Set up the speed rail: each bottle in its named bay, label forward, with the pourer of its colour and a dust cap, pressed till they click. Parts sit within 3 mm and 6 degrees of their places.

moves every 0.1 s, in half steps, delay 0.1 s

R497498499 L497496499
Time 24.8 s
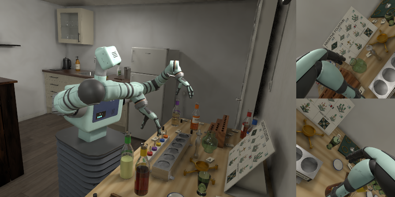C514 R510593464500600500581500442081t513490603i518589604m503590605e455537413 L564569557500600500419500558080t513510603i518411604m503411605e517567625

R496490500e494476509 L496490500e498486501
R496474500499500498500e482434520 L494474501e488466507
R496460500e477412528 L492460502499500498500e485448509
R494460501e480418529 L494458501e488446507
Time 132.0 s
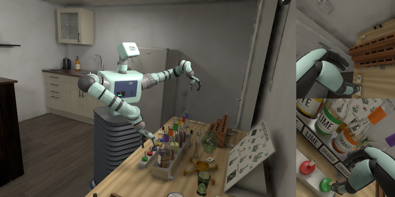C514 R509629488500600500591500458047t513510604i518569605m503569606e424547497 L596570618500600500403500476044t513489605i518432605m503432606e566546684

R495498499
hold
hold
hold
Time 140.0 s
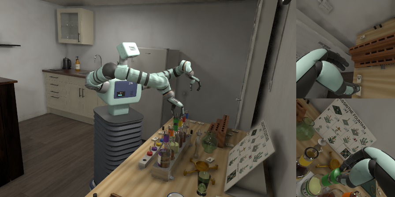C514 R547589504501600500591499458011t512526605i518552605m504548602e452531512 L596570618500600500403500476044t513489605i518432605m503432606e566546684

R498520497m499508504
R500526496m499509505
R500530496
Rt500501500m499511506
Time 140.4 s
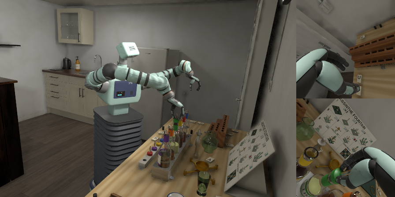C514 R547589504501600500591499458012t512526604i518552605m504548602e452532512 L596570619501600500403501476044t513489605i518432605m503432606e566545684

R499528494
Rt501503500i500499500m500507504
Rt501507498i500496499m500504503
R499526494t501509498i500495499m500503503
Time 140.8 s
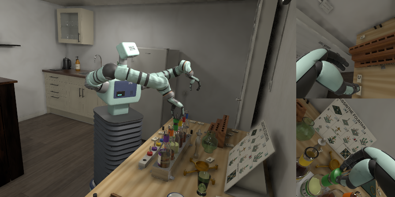C514 R547589504501600500591499458012t512526604i518552605m504548602e452532512 L596570619501600500403501476044t513489605i518432605m503432606e566545684

R498520497
R496510498t501508498
R495502499t501504499i500499499m500505503
R494496501t500496500i500505500m500510503
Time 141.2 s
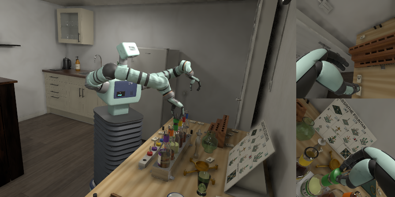C514 R547589504501600500591500458009t513528604i518551605m504548603e452531512 L596570618500600500403500476044t513489605i518432605m503432606e566546684

R494494501t500490500i500509500m500511502
Rt500490501i500509501m499512503
Rm499510502
Rm500504501
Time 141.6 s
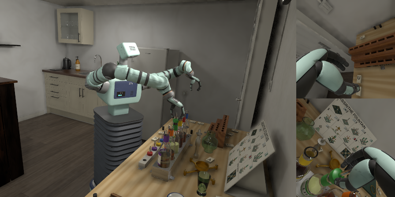C514 R546588504500600500591500458029t513519605i518560606m503561606e451531512 L596570618500600500403500476044t513489605i518432605m503432606e566546684

hold
R497496502t500499500i500501500
R497484502t500494500i500506500m500505500
R496468500t500491500i500508500m500507500
